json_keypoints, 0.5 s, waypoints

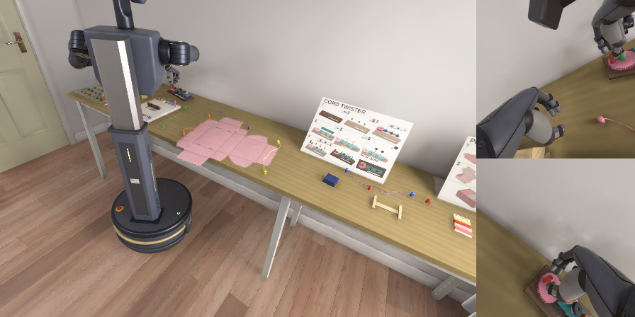R 665 -17 75, 0 0 -100, 88 -48 0, 22, tips 15 28 124, 24 66 126, 6 65 125, -10 40 66, -21 39 59. L 640 199 93, 0 0 -100, -97 26 0, 22, tips 15 -28 124, 24 -65 125, 7 -65 125, -10 -40 66, -22 -39 60. Base. Camera -1143 -526 723, 81 -2 -59, 3 -100 8
{"right": {"points": [664.3, -16.9, 194.5, 646.0, -6.6, 74.5, 683.0, -27.0, 74.6], "thumb": [15.1, 28.3, 124.2], "index": [23.9, 66.1, 125.8], "middle": [6.4, 65.1, 124.8], "ring": [-9.5, 40.0, 65.9], "little": [-21.2, 39.4, 59.4]}, "left": {"points": [640.7, 198.6, 213.1, 619.9, 204.4, 93.2, 660.9, 193.4, 93.0], "thumb": [14.7, -27.8, 124.0], "index": [23.9, -65.2, 125.4], "middle": [6.7, -65.3, 125.3], "ring": [-10.0, -40.1, 66.1], "little": [-21.7, -39.1, 59.6]}, "base": [0.0, 0.0, 0.000]}

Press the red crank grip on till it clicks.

{"right": {"points": [663.1, -17.3, 196.6, 644.5, -7.0, 76.6, 681.7, -27.6, 76.6], "thumb": [15.3, 28.2, 124.3], "index": [24.0, 67.0, 125.9], "middle": [6.3, 65.2, 124.8], "ring": [-9.5, 40.1, 66.0], "little": [-20.8, 39.2, 59.9]}, "left": {"points": [640.9, 198.4, 213.0, 620.1, 204.2, 93.0, 661.0, 193.2, 92.9], "thumb": [14.6, -27.8, 124.0], "ring": [-10.0, -40.5, 65.5], "little": [-21.4, -39.2, 59.6]}}
